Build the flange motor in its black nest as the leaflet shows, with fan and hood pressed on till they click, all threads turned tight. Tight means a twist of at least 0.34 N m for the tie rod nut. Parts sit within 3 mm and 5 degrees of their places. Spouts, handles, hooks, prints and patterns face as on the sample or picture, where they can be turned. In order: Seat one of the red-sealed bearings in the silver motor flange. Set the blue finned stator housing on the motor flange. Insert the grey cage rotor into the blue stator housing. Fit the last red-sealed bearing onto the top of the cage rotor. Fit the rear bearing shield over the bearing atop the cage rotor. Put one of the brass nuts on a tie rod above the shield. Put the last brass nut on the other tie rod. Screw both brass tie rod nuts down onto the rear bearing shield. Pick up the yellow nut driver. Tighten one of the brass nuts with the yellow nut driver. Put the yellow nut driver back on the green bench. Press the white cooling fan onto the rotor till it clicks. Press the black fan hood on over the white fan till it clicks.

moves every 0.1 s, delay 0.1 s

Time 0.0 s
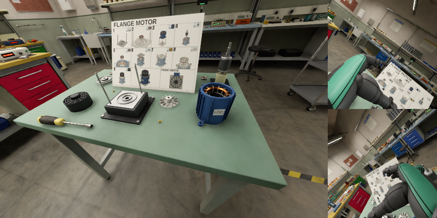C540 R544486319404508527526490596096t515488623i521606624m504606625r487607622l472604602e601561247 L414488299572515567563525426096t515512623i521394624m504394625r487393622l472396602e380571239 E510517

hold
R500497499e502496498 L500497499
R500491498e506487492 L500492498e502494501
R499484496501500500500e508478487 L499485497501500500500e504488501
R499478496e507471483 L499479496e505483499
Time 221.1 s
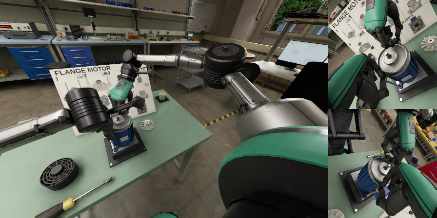C540 R462582343500600500458500409000t517535607i519556608m506543574r490541566l478539559e540522327 L456582312499600501551501414000t518464607i518443609m506457574r490460566l479461560e398549244 E467532

R500501500500506500500t500501498i500498498 L500501500499506500500t500498497i501504497m500500498r500500498l500500498
R501502501500525500500t500504498i500497497m500500498r500500498l500501498 L501502500499525500500t500497498m500500497r500500497
R501502502501545499500t501505498i501497497m500500497r500500497l501500497 L501501500499545500500t500497499i501504498m500500497r500500497l500500497
R501501502501555499500t501506498i501495498m500500497l501501497 L501501500499555500500t501496499m500500497r500500497e476499466
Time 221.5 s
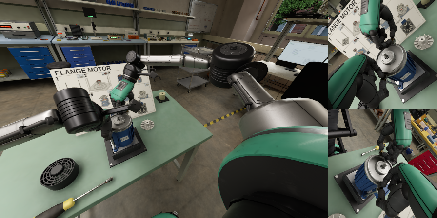C540 R462582343501600500430501429000t517535606i519555607m506543572r490541564l478539558e549519327 L456582312499600500521500402000t517465606i519444607m507457571r490460564l479461558e393549238 E467532

R501501501501557500500i501494498m500500497r500500497l501501497 L502501500499557499500t501495498i501505498m500500497r500500497l500500498
R501501501500553501500t501507497i501493497m500500497r499500497 L502502500500554499500m500500497r500500497l500500498
R501501500500549501500m500500497l500500498e513460482 L502502499500549499500t501494497i501506498m500500497r500500497l501499498
R501502500500542500500m500500497r500500497l500500498 L501501499500542499500t501493496i501506497m500500497r500500497l501499498
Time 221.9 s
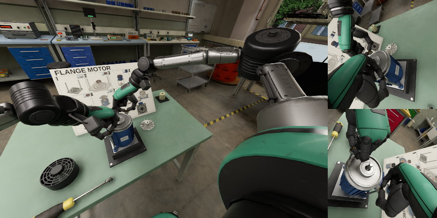C540 R462582344501600500400501497000t518535606i519555608m506543569r490541561l479540555e561508321 L456582313498600500447499415000t517465606i519444607m507457568r490460560l479460555e388549230 E467532

R500501499501533500500 L501501499500534499500m500500497l501499498
R501501500501528500500m500500497r500501497l500501498 L501501499500528499500m500500497r500499498l500500498
R501501500500526499500e481470482 L501501499500526500500
R501502500500525499500e491489493 L502501499500526500500m500499498r500499498l500499498
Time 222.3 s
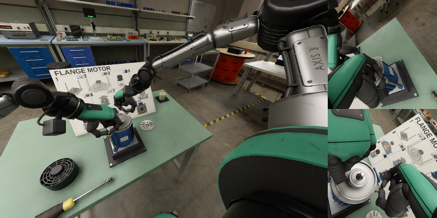C540 R462582344501600499408501540000t518535606i519555608m506543565r490541558l478541552e554491313 L457583313499600501416500446000t517465606i519444607m507457564r490459558l479460553e390551233 E467532

R501502499500528500500m500501498r500501498l500501499e496499499 L502501499500529500500
R501501499501532500500e494502502 L502501499500532500500
R500501500501534499500e492505505 L502501499499533500500m500499499r499499499l500499499
R500501500501526500500t500503498i500497498e493508507 L502501499499526500500t501496499i501503499r500499500
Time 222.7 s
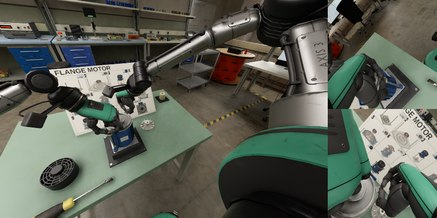C540 R462582344501600499429501571000t518535606i519555608m506544564r490542556l478542551e553491313 L457583312499600501402499481000t517465606i519444607m507456563r490459557l479459551e394551238 E467532

Rt500501500i500500499m500499501r500499501e499509507 L501501499500513500500t500500501i500501500m500501500r500500501l500500501
R499501500t500499500i500501500 L501501499500503500500t500501500i500499500m500501501r500501501l500501501
R499501500500498500500t500498500i500502500e504508505 L501501499500498500500t500502500i499498500
R498501500500488500500t500497501i500503501e515518510 L500501500500489500500t500503500i499496500
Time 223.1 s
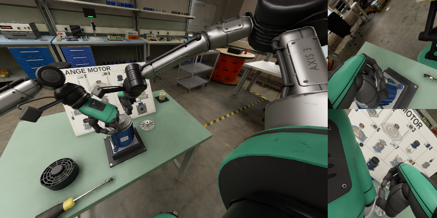C540 R462582344500600499441501581001t517534606i519556608m506543564r490541557l478542551e552495316 L457583312499600500400499496001t517466606i519444607m507456563r490459557l478459552e397551242 E467532

R499500500500473500500t501497500i500503500e525525511 L500500501500474500500t500502500
R500500500499463500500 L499499501500463500500i500498500
R500500499499461500500t500499500 L499499500501461500500t501499500i500498500m500501505r500500503l501501503
R499498499500462501500t500501500i500502500m500500504r500500502l500499501 L499499500501463500500m500501507r500501504l500501503e487492481
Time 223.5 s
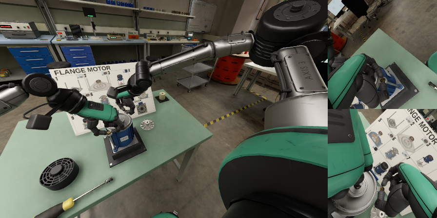C540 R462582343501600499415502552005t518531606i519559608m506543564r490541557l478542551e560502318 L457583312499600500409499458005t517468606i518441607m507456563r490459557l478459552e392551236 E467532

R499499499500464501500t499502500i499502500m500500506r500499506l501497503 L499500500500464500500m500501507l500501503
R500500500500462501500m500500506l501497506 L499501500500462500500m500499505e495501491
R500501500500459501500t500501500m500500506r500500503l500499503 L500501500500459500500i499499501r500500502l501500502
R500500500499456501500m500501503r500500502l500500502 L499501500500456500500e503505503
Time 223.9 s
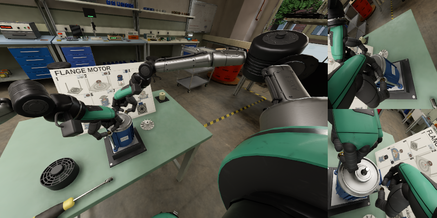C540 R462582343501600500400501501004t517533606i518561608m506543570r490540562l479539556e564513323 L457583312499600500444500417004t518467606i519440606m507457572r490460561l478460555e388549230 E467532

R500499500499451501500m500500502r500500502l500500502e474516510 L498501500500451500500r500500502
R499500499500446501500m500501502 L499502500500446500500i499498502r500500502l500500502
R499500499500443501500r500500502e451508507 L499502500500444500500e520494533
R500500499499447500500t500502500i501497500r500500502l500500502e449503502 L499502499500447501500t500497500i500501501m500500502r500500503l500501503
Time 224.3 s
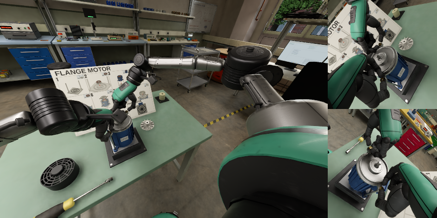C540 R462582343500600500432500426004t518533606i518560607m506544574r490540565l478539558e549522328 L456583312500600501523501403004t518467606i518440607m507456572r490460564l479460558e393550238 E467532

R500500499500465500500t500505501i501496501 L499501500499465501500t500495500i500504501
R500501499500485500500i501496501 L500501499499485501500
R501501499t500503500i500495500 Lt500499500i501505500
R500501499501501499500t500497500i500495500 L500501499499501501500t500502500
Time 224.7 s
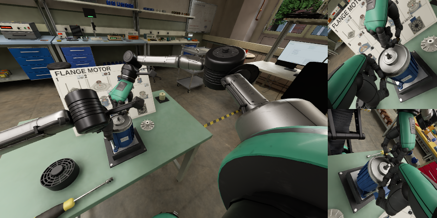C540 R462582343499600499459499409000t517536607i519556608m506544574r490540566l478539559e540523328 L456583312499600501552501415000t518464607i518443609m507456574r490460566l479461560e398549244 E467532

R500501500501503499500t501499499i500498499 L500501500499503500500t500500499i501503498r500500499l500500499
R500501501501507499500t501503498i501497498m500500498r500500498l501501498 L500501500499506500500t500498498i500504497m500500497r500500498l500500498
R501502502501525499500i501497497m500500497r500500497 L501501500499525500500r500500497l501500497
R501501502501545499500t500506498i500495498l501501497 L501501500499545500500t501496498i501504498m500500497r500500497
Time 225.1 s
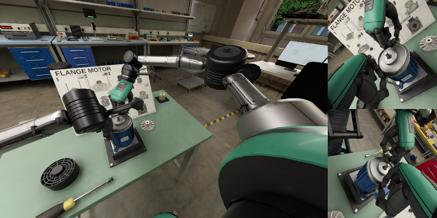C540 R461582343500600500445500417000t518535606i519555608m506544573r490540565l479539558e544522328 L456583313499600500538501408000t518465606i519444607m507456572r490460564l479461558e396549241 E467532

R501501501501555500500i500494497m500500497r500500497 L502501500499555500500i501505498m500500497r500500497l501499497e476499467
R501501501501557500500t500506497i501493497m500500497r500500497l500500498e540474488 L502501500499557500500t500495498m500500497r500500497
R501502501500553500500t501507497m500500497l500500498 L502502500499554499500t500494498i501506498m500500497r500500497l500500498
R501502500500549500500m500500497r500500497l500500498 L502502499500549499500t500493497i501506497m500500497r500500497l500500498
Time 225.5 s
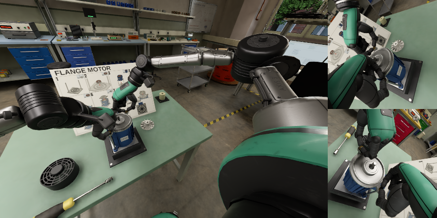C540 R462582344501600500402501480000t518535606i519555608m506544569r490540561l479540555e560511323 L456582313498600500462499408000t517465606i519445608m507456568r490460561l479460555e388548231 E467532

R501502500500542500500m500500497l500501498 L501501499500542499500i501507497m500500497l500500498
R500502499500534500500i501493496m500500497r500500497l500501498 L501501499500534499500t501493496m500500497r500499498l500499498
R501502500501528500500 L501501499500528499500m500500497r500499498l500499498
R501502500501525500500m500500497r499501498l500501498e481470482 L501501499500526500500
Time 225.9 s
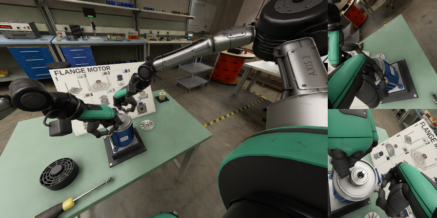C540 R462582344500600499405501531000t518535606i519555608m507544566r491540558l479541553e555493314 L456582312499600501421500438000t517465606i519445608m507456565r491460558l479460553e389550232 E467532

R501502499500525499500e492488492 L501501499499526500500
R501502499500528499500e496498499 L501501499499529500500m500499499r499499499l500499499
R501502499501532499500m500501499r500501499e494501502 L501501499500532500500
R501501500501534500500e493505505 L501501499500533500500
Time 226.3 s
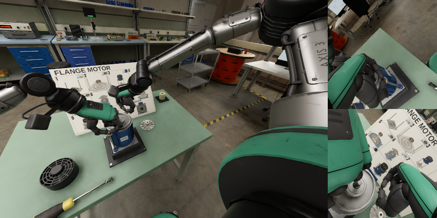C540 R462582343501600499425502566000t518535606i519555608m507544563r490541557l478542552e552491313 L457582312499600501403499475000t517465606i519445608m507455563r490459557l478459551e393551238 E467532

R500501500501526501500t500504498i501496498e494508507 L501501499500526500500t501496498i501503498
Rt500500499i500499500m500499501r500499500e499508506 Lt501500500i500501500m500501500r501501500l500501500
Rt500499500i500501500e503509506 Lt500501500i500499500
R499501500500499500500t500498500i499502500 L501501499499499500500t500502500i500498500
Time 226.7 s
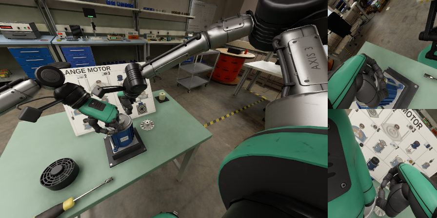C540 R462582344500600500442500581000t517534606i519555608m507544564r490541557l478542552e552494315 L457583312499600501400499497000t517466606i519445608m507456563r491459557l478459551e397551242 E467532

R499501499500489500500t500497501i499503500e514517509 L500501500500489500500t500503500i500497500
R499501499500473500500i500503500e525524511 L500500500500473500500t500503500i500497500
R500501500499462500500t500498500i499504500m500500501r500500502l500499501 L499500501500462500500i499497500m500500502r500500501l501500501
R500499500499460500500t500501500m500499505r500500504l500499504 L500499500501461500500t500499500i499497500m500501506r499500504
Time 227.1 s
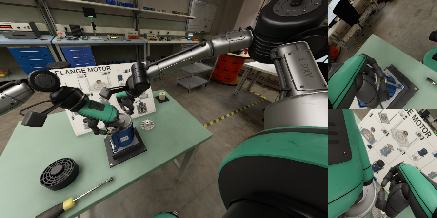C540 R462583343501600499418501558005t517531607i518559608m507544564r490541557l478541552e560502318 L457583312498600500407499465005t517469606i519441608m507456563r491460557l478459551e392551236 E467532

R499498499500463501500i500502500m500500506r500499504l500499503 L499499500501463500500m500501507r499500507l501501505
R499499499500464501500m500500506r500500506l501498503 L499499500500464499500m499500506l500501504e490492486
R500500500500462501500m500500505r500500504l501498503 L499501500500463499500m499499504e495500491
R500501500499459501500m500500502r500501503 L499501500500460500500i500499500m500500502r500500502l500500502e499506496
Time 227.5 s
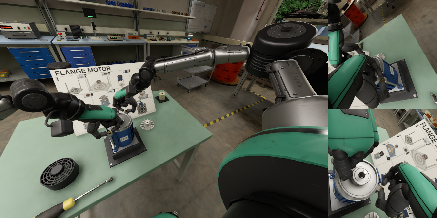C540 R462582343501600500400501508005t517532607i518561608m507543571r490540563l479539556e564513323 L457583312499600500438500422004t517468606i518440607m506457571r490460563l478460556e388549230 E467532

R500500500499456501500m500500502r500500502 L499502500500456500500
R499500499500451501500m500500502r500500502l500500502e474516510 L499502500500451500500i500498501m500500501
R499500499500446501500 L499502500500446501500l500500501
R499499499500443501500e451508507 L498501500499443501500i499498502e520494533
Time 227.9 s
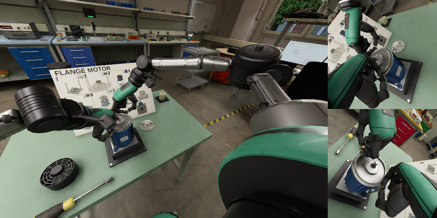C540 R462582343500600500419501442004t517532607i518560608m507543574r490540566l479538559e554521327 L456583312500600501502501400004t517468606i519440606m506457572r490460565l478460557e391550235 E467532

R500501499499447500500l500501501e449503502 L499501500500447500500
R500501499499466500500 L499501500500466501500i499498502
R500500499i499502501 L500501499499486501500i499498502
hold
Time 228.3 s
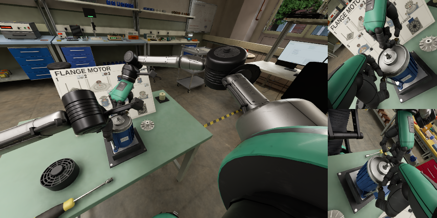C540 R462582343499600499457499410004t517533607i518559607m507543574r490540566l478539559e540523327 L456583312500600501551501414005t517468606i518439608m506457572r490460565l478460558e398549244 E467532

hold
R501501499501499499500t500503500i500499501 Lt500497500i500503500m500500502r500500501l501501502
R501501499501498500500t500505500i500496501 L500501500499499500500t501495500i501506499
R500501499501499500500 Li501506499r500500501
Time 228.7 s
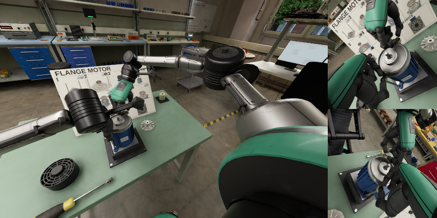C540 R462582343500600499458499409002t517534607i518559607m507543574r490540566l478539560e540523328 L456583312499600501552501414003t517466606i518439609m506457573r490460565l479461559e398549244 E467532

R500501500501502499500t500501499i500495500 L501501499500501500500i501506499
R500501500501503499500t501498499i501495499 L501501500500503500500t500503500i501505500
R500501500501506499500t501500499i501498499 L500501500499507500500t500501499i500502499
R501501501501525499500t501504498i501497498m500500498r500500498l501500498 L501501500499525500500t501499498i501503497m500500498r500499498l500499498
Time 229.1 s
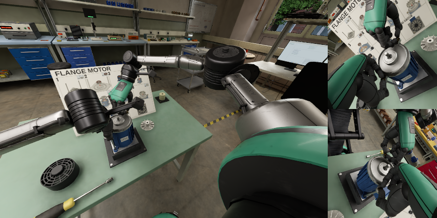C540 R461582343500600499455500411000t517534606i519554608m507543574r490540566l478539560e541523328 L456583313499600501549501413000t517466606i519444609m506457574r490460566l479461560e398549244 E467532

R501501502501545499500t500506497m500500497r500500497 L502501500499545500500m500500497r500500497l500500497e477498471
R501502502501555500500t500507497i500495497m500500497l501500497e547481492 L502501500499555500500t500496498i501504498m500500497
R501502501501557500500m500500497r500500497 L502501500499557500500i501505499m500500497r500500497l500500497
R501501501500553500500t501508497i501493497m500500497r500500497l500500498 L502501500500554499500t500495498m500500497r500500497
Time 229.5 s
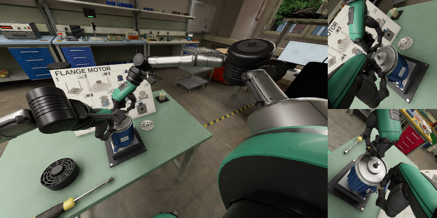C539 R461583344501600500407501463000t517535606i519555608m507543571r490540563l479539557e557515325 L456583313498600500480499402000t517465606i519444607m506457571r490460563l479461557e389548232 E467532

R501501500500549500500m500500497l500500498 L502502500500549499500i501506498m500500497l501499498
R501501500501542500500m500500497r500500497l500500498 L501502499500542499500t502494497i501507497m500500497r500500497l501499498
R501502499501533500500e483451476 L501501499500534499500t502493497m500500497l501499498
R501502500500528500500t501508496m500500497r500501497l500501498e476456476 L501501499500528499500m500500497r500499497l500500498
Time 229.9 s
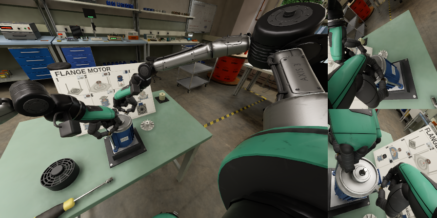C540 R461582344501600500402501522000t517535606i519555608m507543567r490540560l479540554e557498317 L456583313499600500427499431000t517465606i519445608m506457567r490460559l479460554e389550231 E467532

R501502500500526500500e482472483 L501501499500526500500
R501502500500525499500e491488492 L502502499500526500500m500499498l500499498
R501502499501528499500m500501498r499501498l500501498e495497498 L502502499499528500500
R501502499501532499500e494501502 L501501499499532500500m500499498r500499499l500499499
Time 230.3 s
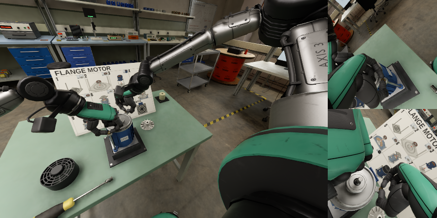C540 R462582344501600499418502557000t517535606i519555608m507544565r490541558l479541552e553490313 L457582312499600500407499463000t517465606i519445608m506456564r490459557l479459552e392551236 E467532

R501501500501533500500e493505505 L501501499500534500500
R500501500501526501500t501504498i501496498e494508507 L501501499500526500500t501496498i500503498
Rt499500500i500499500m500499501r501500501l500499501e499509506 L501501499500512500500t499500500i500501500m500500501r500501501
R499501500500502500500t500499500i500501500e503508505 L501501499500502500500t500501500i500499500
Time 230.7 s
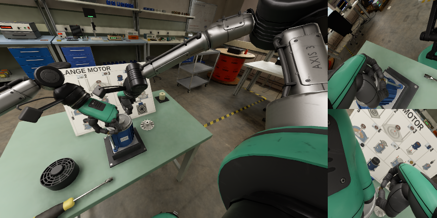C540 R462582344500600500442500581000t517534606i519555608m507544564r490541556l478541551e552493315 L457583312499600501400499497000t517466606i519445608m506455563r490458557l478459551e397551242 E467532

R499501500500498499500t500498500i499502500e504508505 L501501499500498500500t500502500i500498500
R499501499500489500500t501497501i500503500e514516509 L500500500500489500500t501503500i500497500
R500501499500474500500t501497501i500504500e525523511 L499500501500473500500t500503500i500497500
R500501499499462500500t501497500 L499500501500462500500t500501500i499496500m500501502r500500501l500501501
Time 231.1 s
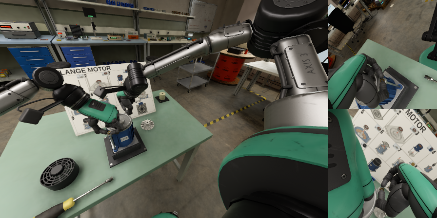C540 R462583343501600500428501570004t518532607i519558608m507543564r491541557l478540552e558500318 L457583312499600500402499479005t517469606i519442608m506455564r491459558l478459551e394551238 E467532

R500499500499460501500t500500499i499503500m500500504r500499502l501500502 L500499500500461500500t500499500m500501505r500501503
R499499500500463501500t500502500m500500506r499499504 L500500500501463500500m500501507r500500506l500501505
R499499500500464501500m500500506l501499505 L499500500501464500500m500500506
R499500500500462501500t500502500m499500506l500499503 L498501500500463500500m500500502e494500491
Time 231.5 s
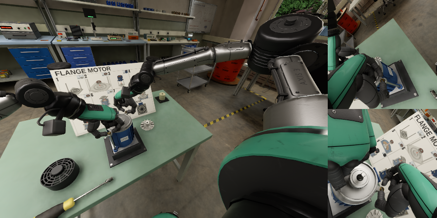C540 R462582344501600500402501522005t518532607i518561608m507543570r490540561l479540555e564510322 L457583313499600501428500431004t517468606i518440608m506457571r491460563l478460555e389550231 E467532

R500500500499459501500m499501503r500500502l500500503 L499501501500460500500m500500502r500500502l500500502e499504497
R500500500499456501500m500500502r500500502l500500502 L499502501500456500500i500499501
R499499499500451501500m500500502r500500502e474516510 L498502500500451500500
R499501499500446501500r500500502l500500502 L498502499500446500500l501501501
